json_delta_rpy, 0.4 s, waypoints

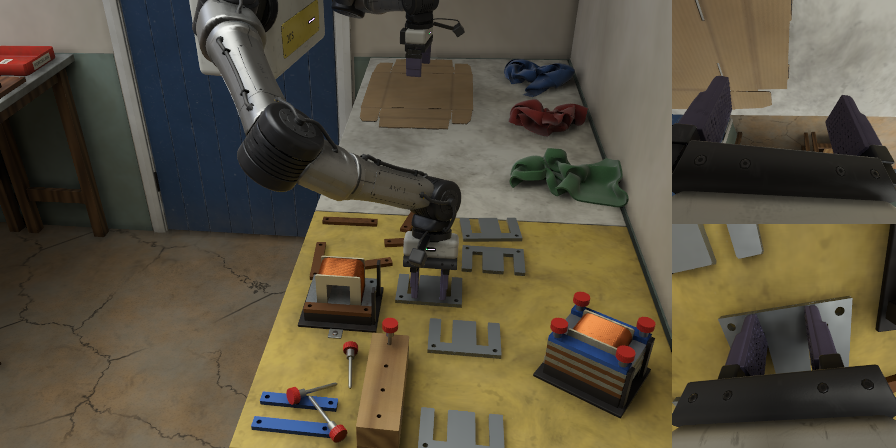R 458 -364 21, 5 -28 -96, -99 -16 0, 39. L 262 364 179, 0 0 -100, 0 -100 0, 94. Base. Camera 649 -1330 793, -30 79 -54, 94 33 -4

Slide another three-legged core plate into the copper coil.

{"right": {"position": {"x": -1.9, "y": -1.9, "z": 18.8}, "grip": 0.02}, "base": {"forward": -0.1, "left": 0.0, "turn_left": 0.0}}
